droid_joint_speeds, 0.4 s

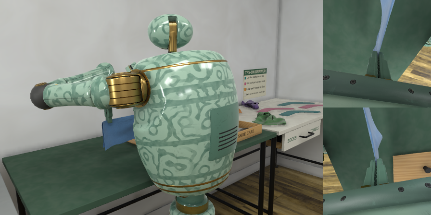R joints 95 28 -78 119 136 -125 44, 389 -80 212, 0 0 -100, 100 0 0, 2. L joints 93 28 -76 118 136 -128 46, 394 80 213, 0 0 -100, -100 0 0, 2. Torso joints 302. Base. Camera -553 736 466, 68 -71 -18, -73 -68 -3

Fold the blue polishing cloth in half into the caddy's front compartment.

[0.00, 0.00, 0.00, 0.01, 0.00, 0.00, 0.01, 1.00, 0.00, 0.00, 0.00, 0.01, 0.00, 0.00, 0.01, 1.00, 0.000, -0.063, -0.224, -0.049]
